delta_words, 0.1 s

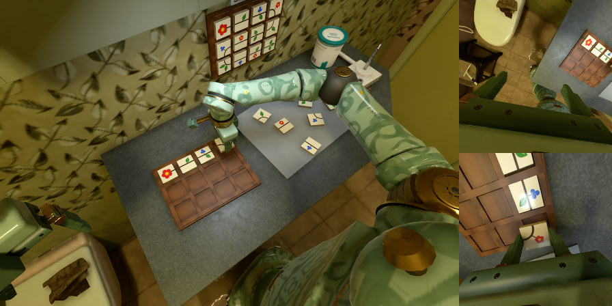R -24 627 389, 0 100 1, -45 -1 89, 51. L -277 362 24, 0 100 0, 67 0 74, 110. Base. Camera 682, -1 88 48, 100 1 0

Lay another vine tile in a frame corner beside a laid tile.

R left 6 down 3 away 1 ccw 4 close 3 L right 1 B500500500
